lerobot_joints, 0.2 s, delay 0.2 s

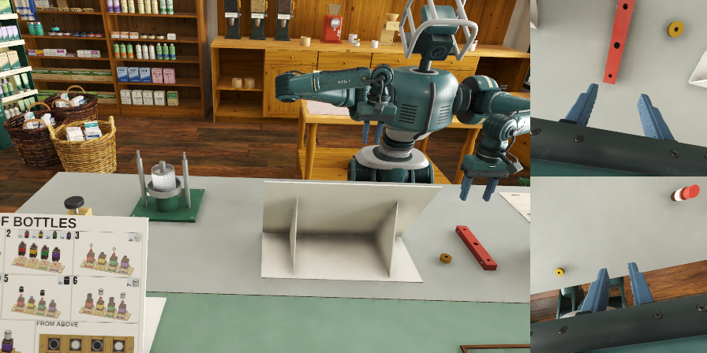R joints 114 65 -84 134 117 -102 73, 290 -232 231, 0 0 -100, -1 -100 0, 28. L joints 100 16 -94 81 99 -90 65, 495 31 152, 0 0 -100, 0 -100 0, 56. Torso joints 389. Base. Camera 1404 -589 688, -88 1 -47, 0 100 3
{"right_j1.pos": 114.1, "right_j2.pos": 65.5, "right_j3.pos": -84.3, "right_j4.pos": 133.9, "right_j5.pos": 117.0, "right_j6.pos": -102.4, "right_j7.pos": 72.6, "right_grip.pos": 25, "left_j1.pos": 99.7, "left_j2.pos": 16.0, "left_j3.pos": -93.7, "left_j4.pos": 81.2, "left_j5.pos": 99.3, "left_j6.pos": -90.2, "left_j7.pos": 64.8, "left_grip.pos": 51, "t1.pos": 389.3, "forward.pos": 0.0, "left.pos": 0.0, "turn_left.pos": 0.0}

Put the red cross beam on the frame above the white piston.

{"right_j1.pos": 114.1, "right_j2.pos": 65.6, "right_j3.pos": -84.3, "right_j4.pos": 133.9, "right_j5.pos": 117.0, "right_j6.pos": -102.4, "right_j7.pos": 72.4, "right_grip.pos": 25, "left_j1.pos": 99.7, "left_j2.pos": 15.9, "left_j3.pos": -93.8, "left_j4.pos": 81.2, "left_j5.pos": 99.3, "left_j6.pos": -90.3, "left_j7.pos": 64.8, "left_grip.pos": 51, "t1.pos": 389.3, "forward.pos": 0.0, "left.pos": 29.6, "turn_left.pos": 0.0}
